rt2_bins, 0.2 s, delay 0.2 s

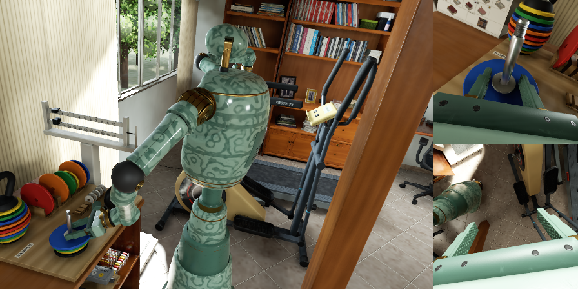R 84 -598 465, 0 0 -100, 0 -100 0, 110. L 350 497 90, 78 51 -35, 54 -84 -2, 51. Base. Camera -352 1074 853, 29 -87 -41, -92 -37 12

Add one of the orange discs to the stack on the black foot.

0 128 128 128 128 128 128 0 120 121 139 128 131 128 137 128 128 128
